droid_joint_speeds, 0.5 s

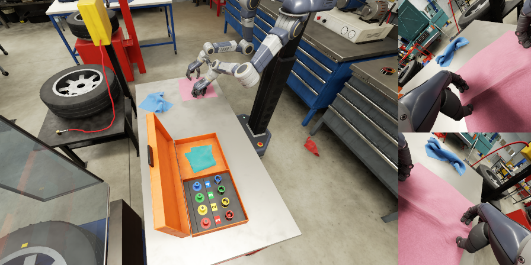R joints -7 -4 3 97 -5 -56 10, 456 -179 15, 1 0 -100, 100 -6 1, 36, tips 15 21 124, 24 72 125, 6 73 125, -10 40 66, -22 39 59. L joints 23 58 -115 87 15 -63 94, 467 26 15, 1 0 -100, -100 5 -1, 36, tips 15 -21 124, 24 -72 125, 6 -72 125, -10 -40 66, -21 -39 59. Torso joints 680. Base. Camera 720 992 817, -16 -61 -77, -97 26 -1

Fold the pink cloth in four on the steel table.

[0.00, 0.00, 0.00, 0.00, 0.00, 0.00, 0.00, 0.99, 0.003, 0.035, -0.008, -0.002, -0.021, -0.004, 0.000, -0.020, -0.004, 0.000, -0.001, -0.011, 0.003, 0.000, -0.009, 0.00, -0.01, -0.01, 0.00, -0.01, 0.00, 0.00, 0.95, 0.001, -0.023, -0.005, 0.000, 0.017, -0.003, -0.001, 0.014, -0.003, 0.000, -0.001, -0.008, 0.000, -0.004, -0.006, 0.000, 0.000, 0.000, 0.000]
